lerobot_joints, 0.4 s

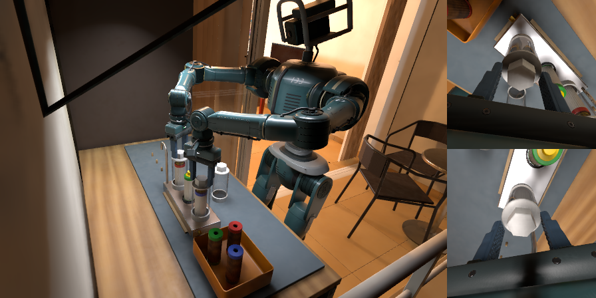R joints 91 27 -98 87 -88 83 116, 502 -103 206, -1 1 -100, 83 56 0, 56. L joints 90 25 -98 85 -89 83 -90, 504 96 200, -1 0 -100, 50 -87 0, 56. Torso joints 491. Base. Camera 824 744 671, -47 -77 -44, -87 49 7
{"right_j1.pos": 91.2, "right_j2.pos": 26.9, "right_j3.pos": -97.5, "right_j4.pos": 86.6, "right_j5.pos": -88.0, "right_j6.pos": 82.9, "right_j7.pos": 115.6, "right_grip.pos": 51, "left_j1.pos": 90.5, "left_j2.pos": 25.3, "left_j3.pos": -97.6, "left_j4.pos": 85.4, "left_j5.pos": -88.7, "left_j6.pos": 82.9, "left_j7.pos": -90.0, "left_grip.pos": 51, "t1.pos": 491.4, "forward.pos": 0.0, "left.pos": 0.0, "turn_left.pos": 0.0}

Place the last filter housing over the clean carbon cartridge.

{"right_j1.pos": 93.3, "right_j2.pos": 27.3, "right_j3.pos": -96.2, "right_j4.pos": 87.0, "right_j5.pos": -86.4, "right_j6.pos": 85.2, "right_j7.pos": 114.5, "right_grip.pos": 51, "left_j1.pos": 91.7, "left_j2.pos": 25.5, "left_j3.pos": -96.9, "left_j4.pos": 85.7, "left_j5.pos": -87.8, "left_j6.pos": 84.2, "left_j7.pos": -89.9, "left_grip.pos": 51, "t1.pos": 491.4, "forward.pos": 0.1, "left.pos": -0.1, "turn_left.pos": 0.0}
